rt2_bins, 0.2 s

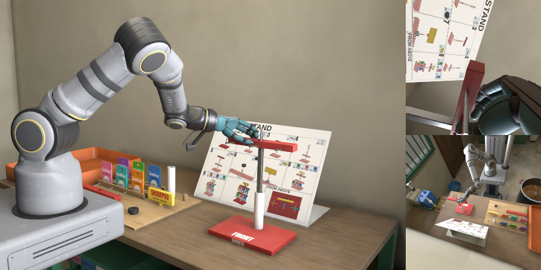R 551 -186 266, 22 -86 -45, 96 10 26, 18, tips 14 24 105, 19 58 105, 4 51 104. Base. Camera -361 -738 481, 77 61 -19, 62 -78 1

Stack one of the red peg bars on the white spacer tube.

0 128 128 113 128 128 128 248 128 128 128 128 128 128 128 128 128 128 128 128
